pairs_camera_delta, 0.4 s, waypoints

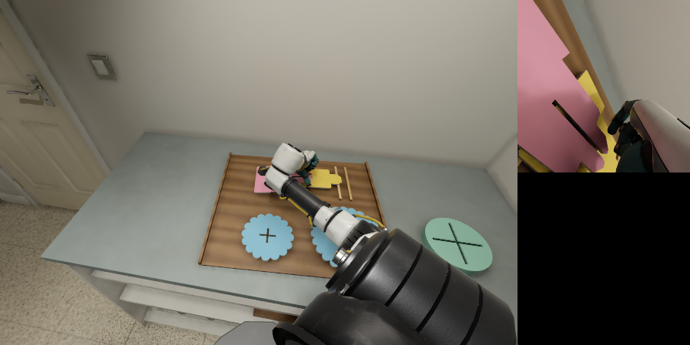R 180 13 884, 52 63 57, 9 -71 70, 32, tips 16 15 108, 15 80 109, 6 44 74, -10 40 66, -21 39 59. Base. Head -45 45. Camera 678, 0 -70 -71

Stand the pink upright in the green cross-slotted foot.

position x=+0 y=+7 z=+6 rotation rx=-1.9 ry=+10.9 rz=-11.5 grip=+1 thumb thumb_x=+0 thumb_y=+0 thumb_z=+0 index index_x=+0 index_y=-1 index_z=+0 middle middle_x=+0 middle_y=+0 middle_z=+0 ring ring_x=+0 ring_y=+0 ring_z=-1 little little_x=+0 little_y=+0 little_z=+0 | base forward=+0 left=+0 turn_left=+0.0 | head pan=+0.1 tilt=+0.0
